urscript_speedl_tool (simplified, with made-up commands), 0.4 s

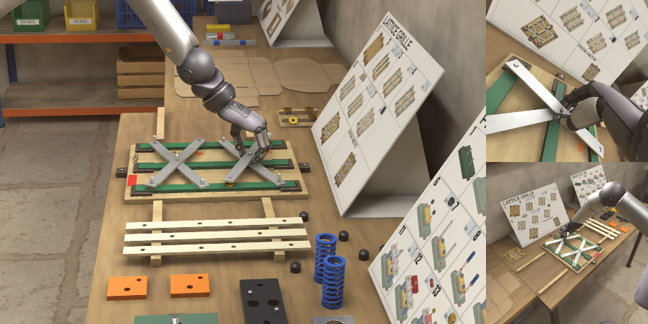R 19 588 1395, 4 99 13, 95 0 -30, 15, tips 13 24 104, 17 52 105, 3 52 105, -10 52 102. Base. Camera 628, 0 40 92, 100 -1 0

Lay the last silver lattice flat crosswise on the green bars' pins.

speedl(in_tool([0.001, 0.003, 0.006, 0.00, -0.03, 0.00]), a=5)
rq_move(197)
set_thumb([-0.001, -0.057, 0.018])
set_index([0.000, 0.032, 0.008])
set_middle([-0.001, 0.021, 0.007])
set_ring([-0.001, 0.009, 0.002])
set_base([0.000, 0.000, 0.000])
